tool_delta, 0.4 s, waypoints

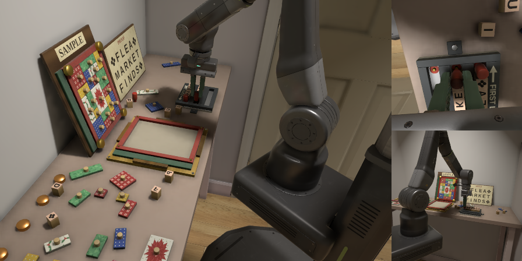R 42 518 937, 0 100 0, -98 0 20, 16. Camera 575, 4 58 81, 100 -7 0

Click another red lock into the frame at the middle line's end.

R500499517500500500485
